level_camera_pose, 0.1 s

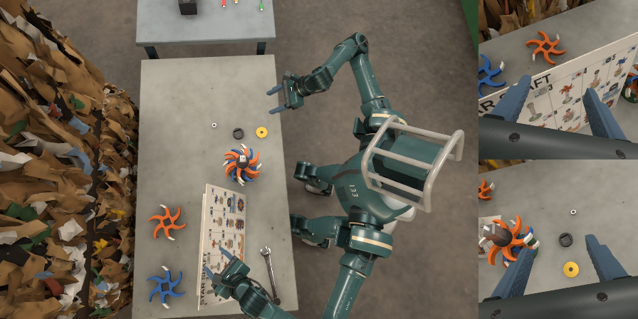R 130 1015 493, -70 71 -7, -9 0 100, 67. L -68 1014 -66, -55 70 46, 64 0 77, 66. Base. Camera 1332, 1 97 26, 100 -1 0
R533754373430571493491500600067 L483754234445570546564500577066 B500500500

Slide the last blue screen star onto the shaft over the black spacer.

R532754373430571493491500600067 L483754233 B485534458
